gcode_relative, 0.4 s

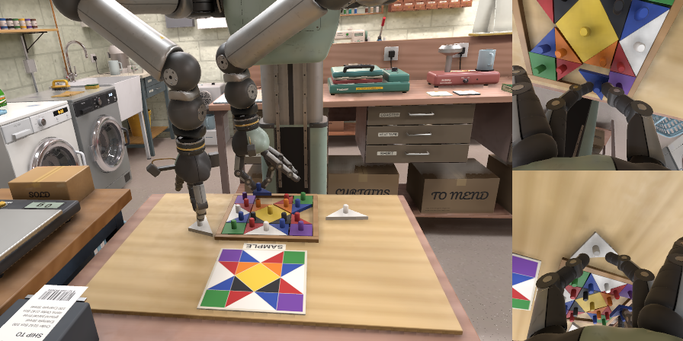R 425 -171 861, -9 -5 -99, -84 -54 10, 22, tips 0 -21 145, 23 102 130, 0 19 147, -23 102 129. L 290 -55 871, -3 11 -99, 17 -98 -12, 9, tips 0 14 145, 23 -97 134, 0 -13 147, -23 -95 135. Base. Camera 1147 122 1243, -91 -19 -36, -18 98 -6

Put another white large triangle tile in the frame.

T1 G91 G1 X-0.1 Y0.8 Z0.2 A0.0 B0.0 C0.0 S22.0
T2 G91 G1 X0.0 Y1.7 Z-0.4 A0.0 B0.0 C0.0 S0.0
